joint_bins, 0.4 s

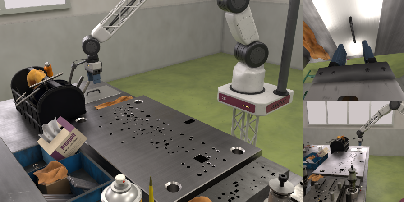R joints 25 25 24 83 0 48 -25, 859 -391 88, 0 0 -100, 0 -100 0, 45. Camera 1603 1054 632, -57 -72 -39, -78 62 -2

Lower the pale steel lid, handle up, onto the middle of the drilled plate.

128 132 129 126 128 126 128 123
